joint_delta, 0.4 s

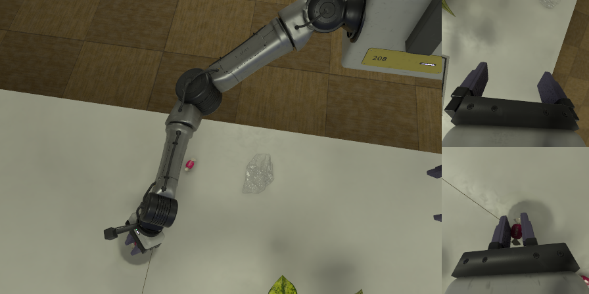R joints 49 54 -46 59 39 -62 -128, 623 -637 92, 39 -41 -82, -73 -68 0, 22. L joints 72 38 -60 119 -88 82 -7, 446 67 316, 3 -52 -86, -100 -8 1, 94. Torso joints 310. Base. Camera 795 -375 1160, -42 -7 -91, -16 99 0

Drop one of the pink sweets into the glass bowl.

R514446491390485561469518
